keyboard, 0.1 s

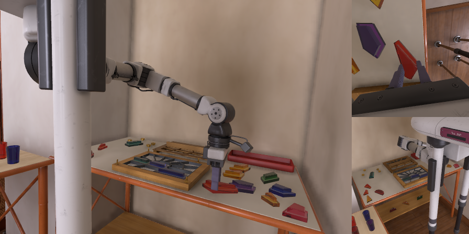R 142 261 596, 0 100 0, -35 0 -94, 33. Base. Camera 297, 1 10 100, 100 -6 0

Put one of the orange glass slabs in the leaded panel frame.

> a5 r16 w6 e1 x33
